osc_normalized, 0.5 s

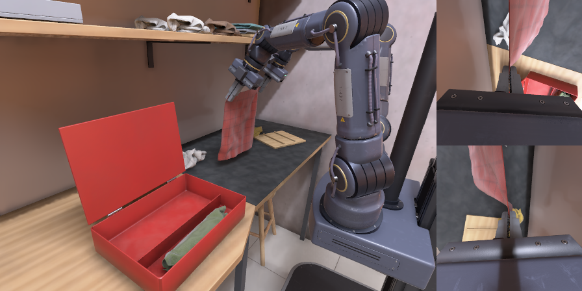R 504 -158 300, 51 0 -86, 86 -1 51, 2. L 506 93 301, 51 14 -85, -86 10 -50, 2. Base. Camera 57 845 471, 51 -77 -38, -83 -56 2

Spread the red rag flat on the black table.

[0.321, 0.002, -0.070, -0.001, -0.248, 0.000, 0.97, 0.318, -0.001, -0.072, 0.003, -0.238, -0.040, 0.90, 0.000, 0.000, 0.000]
